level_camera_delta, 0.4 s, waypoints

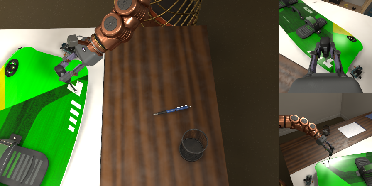R -247 866 518, -79 49 -37, -47 -10 88, 27. Camera 1082, -1 89 46, 100 1 0

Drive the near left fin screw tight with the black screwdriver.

R502494500500497500474
